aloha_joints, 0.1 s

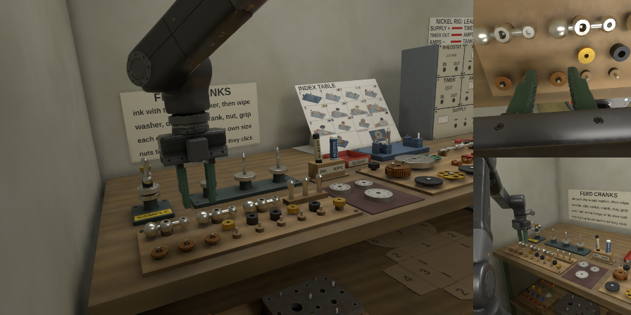R joints -42 44 75 0 61 40, 519 319 943, 0 0 -100, 3 -100 0, 36. Torso joints 466. Camera 19 415 1129, 92 -32 -22, -35 -93 -8
[-0.725, 0.776, 1.309, -0.001, 1.060, 0.700, 0.33, 0.466]

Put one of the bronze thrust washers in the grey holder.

[-0.809, 0.813, 1.270, 0.004, 1.059, 0.782, 0.33, 0.466]
